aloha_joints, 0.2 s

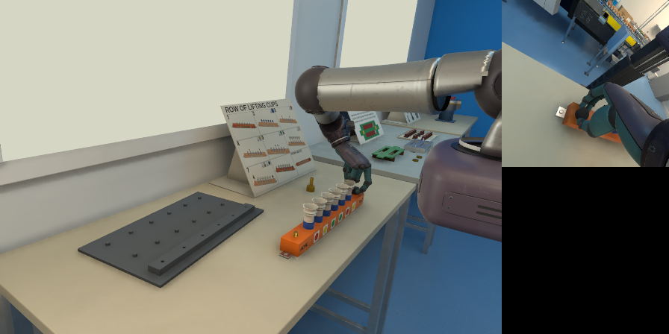R joints 11 98 -76 62 58 93 122, 382 -384 53, 0 -1 -100, -98 20 0, 19, tips 14 31 124, 23 65 125, 7 64 124, -10 43 56, -22 42 51. Torso joints 848. Base. Camera 96 671 418, 51 -81 -29, -84 -55 6
[0.192, 1.704, -1.326, 1.078, 1.008, 1.615, 2.124, 0.20, 0.014, 0.031, 0.124, 0.023, 0.065, 0.125, 0.007, 0.064, 0.124, -0.010, 0.043, 0.056, -0.022, 0.042, 0.051, 0.848, 0.000, 0.000, 0.000]

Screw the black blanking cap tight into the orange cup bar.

[0.226, 1.702, -1.328, 1.046, 1.025, 1.663, 2.195, 0.04, 0.019, 0.058, 0.113, 0.022, 0.053, 0.121, 0.006, 0.054, 0.120, -0.011, 0.043, 0.055, -0.022, 0.041, 0.051, 0.847, 0.000, 0.000, 0.000]
